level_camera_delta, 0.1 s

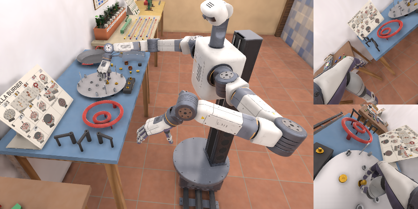R -363 765 1234, 0 100 0, -36 0 -93, 9, tips 14 30 124, 17 64 125, 6 45 69, -10 41 62, -22 40 56. L -7 597 526, 0 100 0, 98 0 -20, 96, tips 15 12 123, 21 -106 124, 4 -106 125, -13 -107 122, -28 -104 102. Base. Camera 819, 0 63 78, 100 1 0

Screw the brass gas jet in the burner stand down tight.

R500501500500500500493t488505500i510495500m500500499r500500500l500500500 L500500500 B500500500
